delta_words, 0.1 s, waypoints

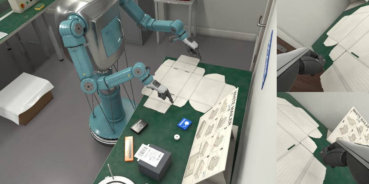R 26 1033 992, 7 100 -4, 85 -8 -52, 0, tips 34 79 93, 21 106 124, 5 40 64. L 248 1032 1359, 7 100 -4, -85 8 52, 0, tips 33 -80 93, 21 -106 124, 5 -40 64. Base. Camera 1880, -7 69 72, 99 10 0

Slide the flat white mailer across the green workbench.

R right 10 down 36 near 1t500500500m500500500 L right 6 down 37 near 1 tipaway 0t500500500i500500500m500500500 B500500500
